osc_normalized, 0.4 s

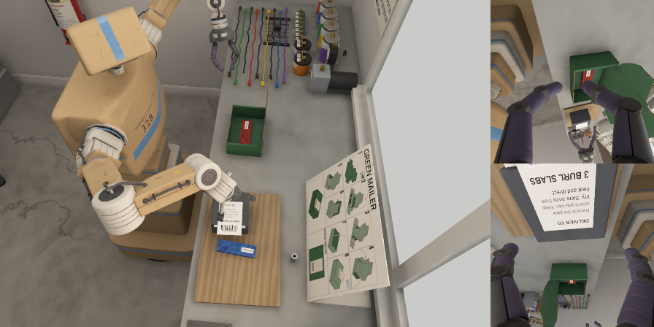R 414 -283 131, 3 38 -92, -100 9 0, 126, tips 0 -79 143, 0 78 144. L 344 246 182, 20 -42 -88, 98 3 21, 25, tips 0 21 146, 0 -21 146. Base. Camera 497 -784 1101, -4 54 -84, 100 9 2

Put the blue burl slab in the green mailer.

[0.134, -0.565, -0.098, 0.000, 0.000, 0.000, -1.00, 0.000, 0.000, 0.000, 0.000, 0.000, 0.000, 0.000, 0.000, 0.000, 0.000, 0.000, 0.000, 0.59, 0.000, 0.000, 0.000, 0.000, 0.000, 0.000, 0.000, 0.000, 0.000]
